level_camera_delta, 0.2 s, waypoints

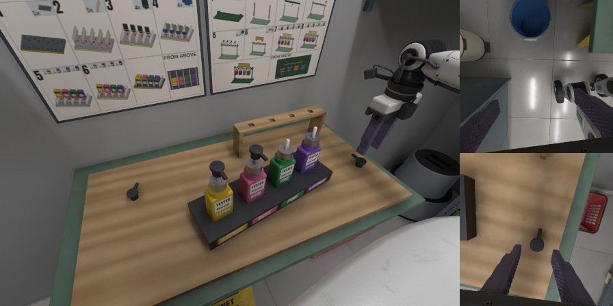R 415 408 484, 0 100 -1, 90 0 44, 52. L -400 407 -122, 0 100 0, 85 0 53, 128. Base. Head -32 42. Camera 506, 0 67 75, 100 0 0

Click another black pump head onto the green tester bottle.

R501521501501501500500 L500500500 B500500500
